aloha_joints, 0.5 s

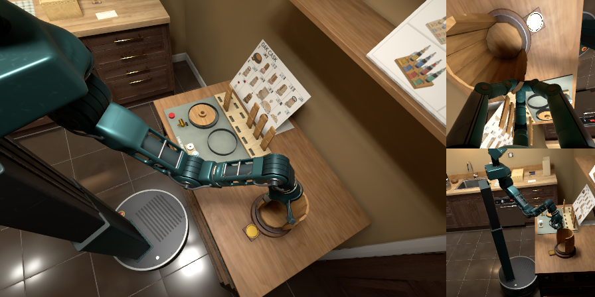R joints 59 39 92 1 -94 -165, 380 -434 223, 15 12 -98, -35 93 6, 4, tips 0 -15 152, 7 4 149, -6 4 150. Torso joints 812. Base. Camera 34 -405 925, 43 26 -86, 68 -72 12
[1.022, 0.689, 1.612, 0.022, -1.642, -2.873, 0.03, 0.000, -0.015, 0.152, 0.007, 0.004, 0.149, -0.006, 0.004, 0.150, 0.812, 0.000, 0.000, 0.000]

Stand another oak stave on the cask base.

[1.014, 0.660, 1.594, 0.017, -1.593, -2.868, 0.05, 0.000, 0.017, 0.130, 0.000, -0.014, 0.140, 0.005, -0.016, 0.137, 0.812, 0.000, 0.000, 0.000]
